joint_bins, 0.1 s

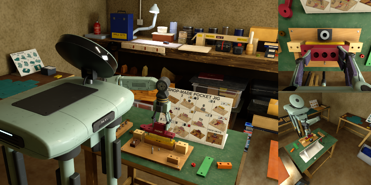R joints -44 112 71 118 62 95 -80, 588 -138 982, 1 0 -100, 2 -100 0, 71. Torso joints 618. Base. Camera -629 -658 1691, 82 45 -36, 49 -87 2

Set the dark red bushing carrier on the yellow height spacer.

128 128 128 129 128 128 128 132 128 128 128 128
